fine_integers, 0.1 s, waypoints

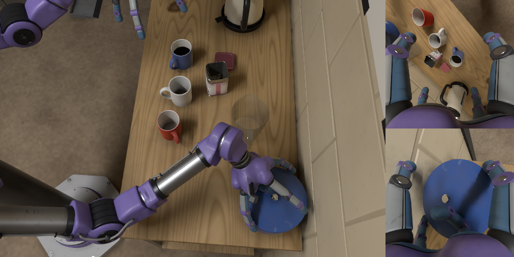R 692 -640 86, 18 -66 -73, -19 71 -68, 63, tips 0 -110 179, 109 -2 178, 0 -27 111, -107 -2 179. L 737 13 296, 0 -35 -94, -71 66 -24, 195, tips 0 110 179, 110 0 179, 0 -110 179, -110 0 179. Camera 413 -681 1095, 21 34 -92, 79 -61 -5
69171,-63980,8606,-3679,28144,-11039,6309,0,-10992,17878,10886,-219,17802,17,-2723,11133,-10749,-201,17883,73691,1269,29622,11409,-27364,4889,19540,0,10979,17881,10987,0,17877,0,-10987,17877,-10987,0,17877

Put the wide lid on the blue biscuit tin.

69109,-64139,7236,-3600,28153,-11115,6460,0,-10955,17894,10004,0,18079,-2,-2580,11407,-9873,-1,18152,73760,1203,29577,11408,-27363,4876,19540,0,10979,17881,10987,0,17877,0,-10987,17877,-10987,0,17877
